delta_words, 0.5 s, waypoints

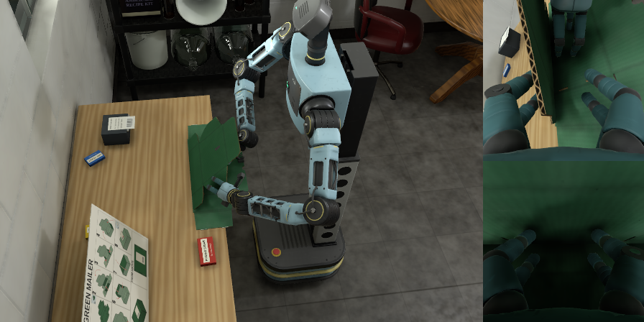R -126 1585 1280, -72 69 -9, 13 0 -99, 70, tips 19 -43 131, 19 43 131, -19 43 131, -19 -43 131. L -81 1529 1133, -45 53 72, 75 66 -1, 52, tips 19 34 131, 19 -34 131, -19 -34 131, -19 34 131. Base. Camera 2395, 0 77 64, 100 -1 0

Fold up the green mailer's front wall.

R right 1 down 5 tipaway 0 open 3t501501500i500505500m500501500r500499500 L left 29 up 19 away 2 tipaway 8 ccw 10 tipright 13 close 3t500501501i500502500m500499500r500500500 B500500500
